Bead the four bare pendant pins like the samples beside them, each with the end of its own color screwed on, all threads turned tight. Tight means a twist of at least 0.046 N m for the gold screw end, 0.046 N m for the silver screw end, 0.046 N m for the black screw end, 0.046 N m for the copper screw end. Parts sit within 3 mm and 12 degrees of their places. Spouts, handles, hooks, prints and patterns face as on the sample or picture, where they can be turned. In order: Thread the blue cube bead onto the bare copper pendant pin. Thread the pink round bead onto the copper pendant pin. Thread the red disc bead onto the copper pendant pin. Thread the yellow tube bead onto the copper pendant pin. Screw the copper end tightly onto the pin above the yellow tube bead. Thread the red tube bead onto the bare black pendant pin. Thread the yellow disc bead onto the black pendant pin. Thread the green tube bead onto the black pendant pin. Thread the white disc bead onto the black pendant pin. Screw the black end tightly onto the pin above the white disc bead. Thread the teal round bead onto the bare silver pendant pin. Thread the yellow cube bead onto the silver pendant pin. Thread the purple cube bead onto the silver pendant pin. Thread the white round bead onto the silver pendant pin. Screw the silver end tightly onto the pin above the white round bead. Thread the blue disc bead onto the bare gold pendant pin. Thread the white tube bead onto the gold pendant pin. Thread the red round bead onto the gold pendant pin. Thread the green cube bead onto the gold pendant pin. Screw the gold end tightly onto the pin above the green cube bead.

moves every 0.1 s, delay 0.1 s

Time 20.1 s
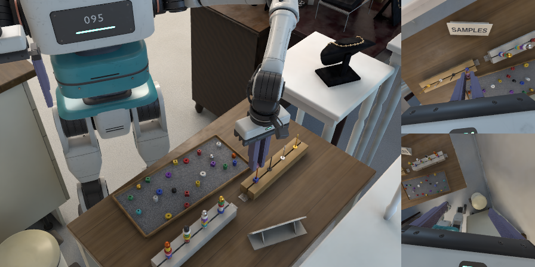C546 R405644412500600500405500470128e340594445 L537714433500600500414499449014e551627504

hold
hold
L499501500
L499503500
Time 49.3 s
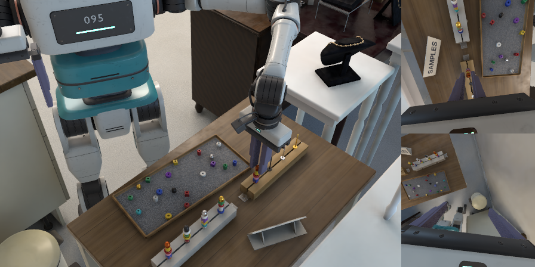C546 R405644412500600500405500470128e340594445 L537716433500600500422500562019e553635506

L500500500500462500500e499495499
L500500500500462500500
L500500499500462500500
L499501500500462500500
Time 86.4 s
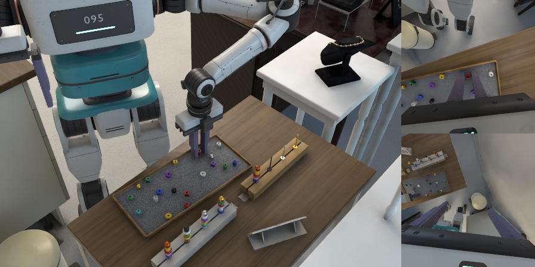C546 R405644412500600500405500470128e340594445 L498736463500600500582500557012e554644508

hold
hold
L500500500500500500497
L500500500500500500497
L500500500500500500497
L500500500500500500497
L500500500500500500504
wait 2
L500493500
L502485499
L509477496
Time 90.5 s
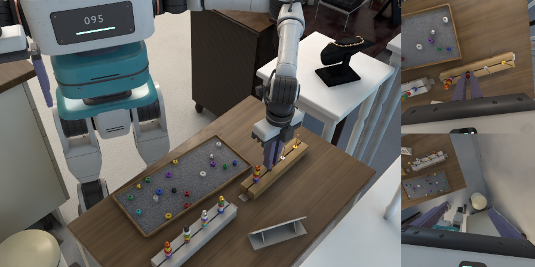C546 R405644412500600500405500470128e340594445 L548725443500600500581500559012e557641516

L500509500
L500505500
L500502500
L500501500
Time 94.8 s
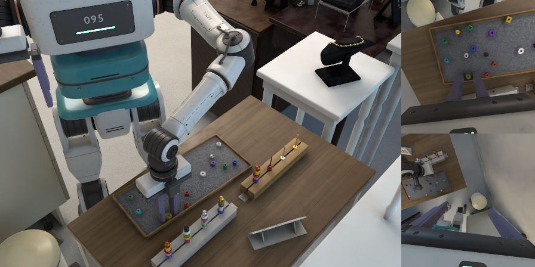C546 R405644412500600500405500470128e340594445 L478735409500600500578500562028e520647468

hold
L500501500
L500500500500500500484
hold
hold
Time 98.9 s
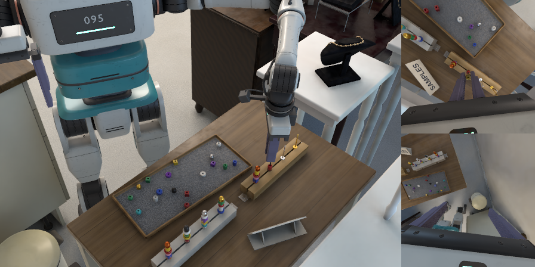C546 R405644412500600500405500470128e340594445 L547717444500600500501500600017e557638517

L500517500
L500515500
L500511500
L500506500
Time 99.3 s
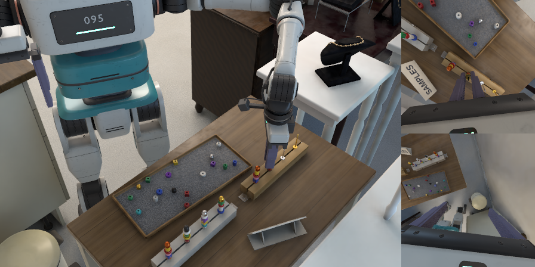C546 R405644412500600500405500470128e340594445 L547724443500600500501500600017e557640516

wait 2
L500500500
hold
L500500500500500500510
L500500500500500500508
hold
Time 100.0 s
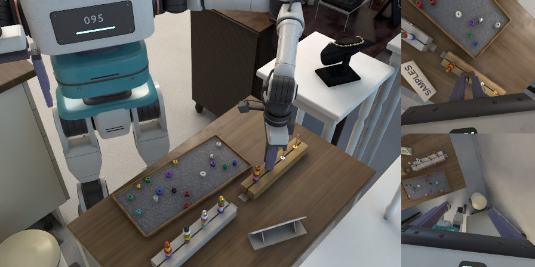C546 R405644412500600500405500470128e340594445 L547724444500600500501500600018e557640516

hold
hold
L500495500
L500488500
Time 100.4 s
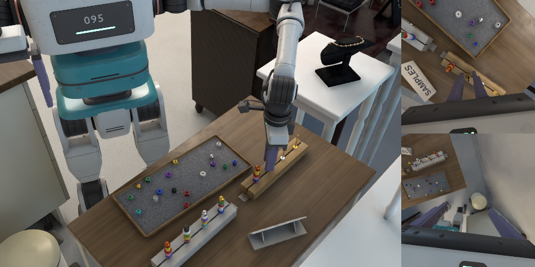C546 R405644412500600500405500470128e340594445 L547724444500600500501500600025e557640516

L500480500
L498476500500499500500e500490503
L492481502500496500500e500491503
L484491504500493500497e500495502
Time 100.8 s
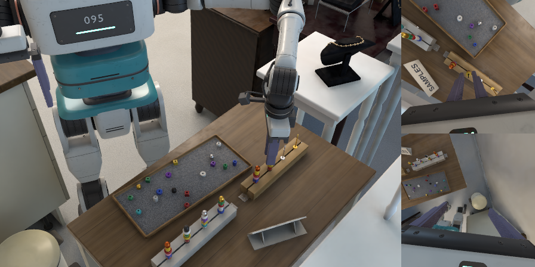C546 R405644412500600500405500470128e340594445 L546715444500600500500500600025e557637517

L473503506500489501500
L464513507500485501500
L460520509500484500500
L460523509500485500500
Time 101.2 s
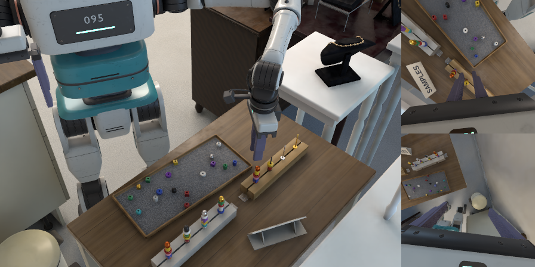C546 R405644412500600500405500470128e340594445 L533718446500600500481500598022e556637516

L465524508500485501500
L472523506500484501500
L482518504500487501500
L491512502500491501500
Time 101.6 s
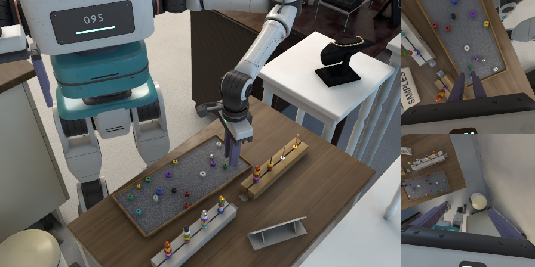C546 R405644412500600500405500470128e340594445 L518728450500600500459500591022e555640512

L497506501500495500500
hold
hold
hold
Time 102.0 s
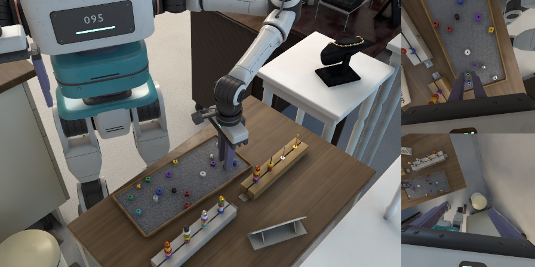C546 R405644412500600500405500470128e340594445 L517730450500600500453500588022e555641511

L500502499
L500505499
L500508500e500499499
L501510500
L501508499
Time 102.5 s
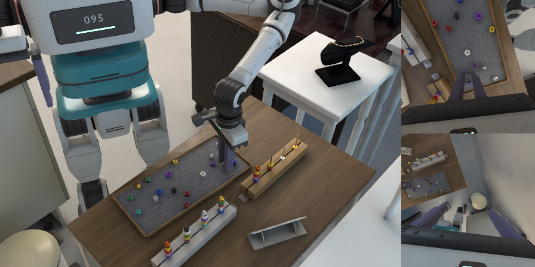C546 R405644412500600500405500470128e340593445 L517733450500600500453500588022e555641510

L500506500
L500503500
hold
hold
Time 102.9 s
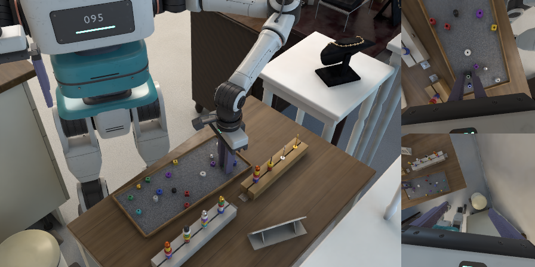C546 R405644412500600500405500470128e340593445 L517735450500600500453500588022e555642510

L500500500500500500486
hold
hold
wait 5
L500494500
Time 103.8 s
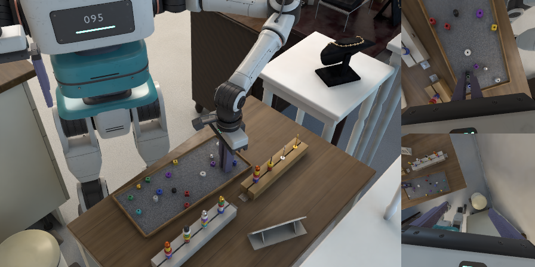C546 R405644412500600500405500470128e340593445 L517735450500600500453500588012e555642510

L500486500500499500500
L502477500500496500500
L507471499500493500500
L520469495500489500500
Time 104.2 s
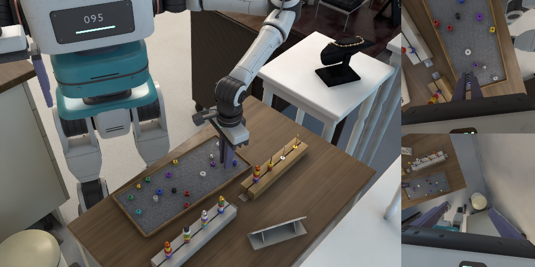C546 R405644412500600500405500470128e340593445 L518728450500600500450500586012e556639512

L533469493501485500500
L541471491501484500500
L544475490500485500500
L543484491500485500500e500494504
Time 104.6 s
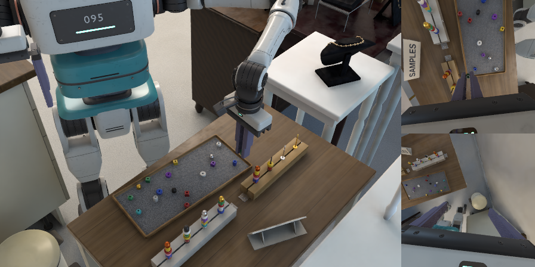C546 R405644412500600500405500470128e340593445 L533714446499600500432499573012e557636517

L539492492500485499500
L526501494500488499500
L512508497500491499500
L504508499500495499500
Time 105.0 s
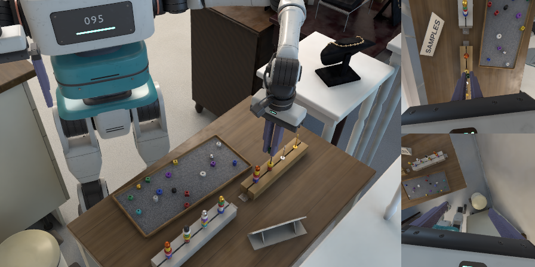C546 R405644412500600500405500470128e340594445 L547712444499600500418499558012e556636517

hold
hold
L500500500499500500500
hold
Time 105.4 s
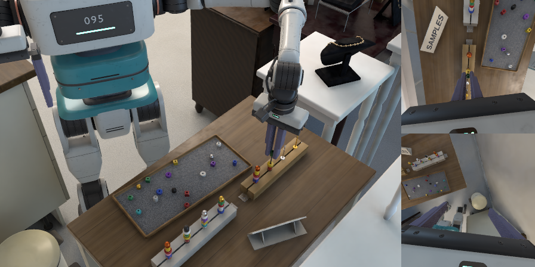C546 R405644412500600500405500470128e340594445 L548714443500600500417500556012e557636518

hold
L500501500
L499503500
L499505500
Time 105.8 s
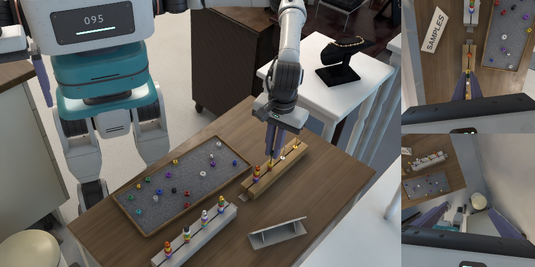C546 R405644412500600500405500470128e340594445 L548714443500600500417500555012e557636518

L500507500
L500509500
L500511500
L500512500
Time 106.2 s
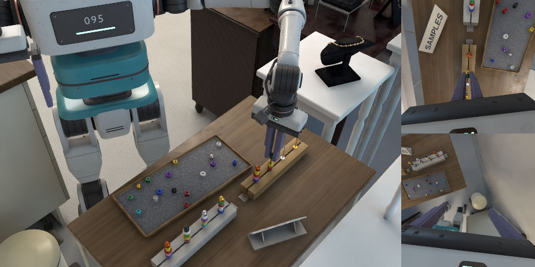C546 R405644412500600500405500470128e340594445 L548717443500600500417500555012e557638517

L500511500
L500508500
L500505500
L500503500
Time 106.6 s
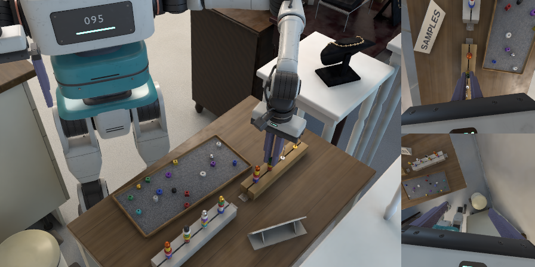C546 R405644412500600500405500470128e340594445 L548722443500600500417500555012e557639517

hold
hold
L500500500500500500510
L500500500500500500507
hold
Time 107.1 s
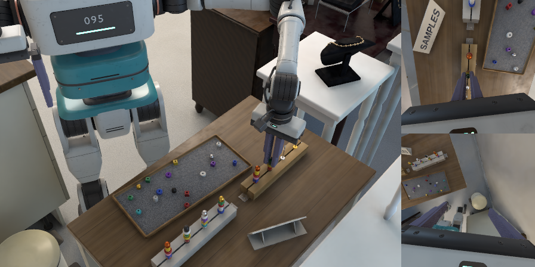C546 R405644412500600500405500470128e340594445 L548722443500600500417500555012e557639517

hold
L500499500
L500494500
L500488500
